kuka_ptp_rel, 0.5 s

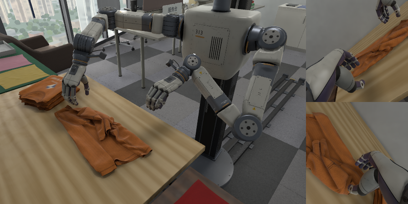R joints 101 70 -106 104 78 -54 26, 563 -351 913, -7 -3 -100, 97 21 -8, 59, tips 15 10 124, 21 84 126, 4 84 126, -13 85 122, -28 87 110. L joints 40 9 -74 131 -14 -104 60, 414 -71 906, 41 -11 -91, -88 23 -42, 44, tips 14 -17 124, 21 -76 125, 4 -76 125, -13 -77 122, -28 -78 109. Torso joints 630. Base. Camera 978 353 1387, -66 -51 -55, -61 79 0

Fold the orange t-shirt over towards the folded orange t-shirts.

R: PTP_REL {A1 -0.55, A2 -0.32, A3 0.44, A4 -0.55, A5 3.76, A6 0.57, A7 -6.90}
R: GRIP(59.1)
L: GRIP(43.9)
